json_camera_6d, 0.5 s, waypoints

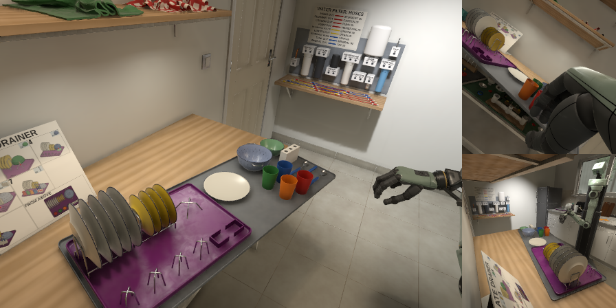R 539 152 1009, -54 64 55, -77 -64 -2, 23, tips 19 35 148, 30 77 150, 8 77 150, -13 48 80. Base. Camera 726, 9 -85 -52
{"arm": {"position": [0.539, 0.152, 1.009], "rotation": [-0.336, 0.434, -0.836, -0.770, -0.638, -0.022], "gripper": 0.023, "thumb": [0.019, 0.035, 0.148], "index": [0.030, 0.077, 0.150], "middle": [0.008, 0.077, 0.150], "ring": [-0.013, 0.048, 0.080]}, "base": [0.000, 0.000, 0.000]}

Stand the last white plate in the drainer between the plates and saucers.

{"arm": {"position": [0.537, 0.171, 1.021], "rotation": [-0.336, 0.435, -0.835, -0.770, -0.638, -0.022], "gripper": 0.023, "thumb": [0.019, 0.035, 0.148], "index": [0.030, 0.077, 0.150], "middle": [0.008, 0.077, 0.150], "ring": [-0.013, 0.048, 0.080]}, "base": [0.000, 0.000, 0.001]}
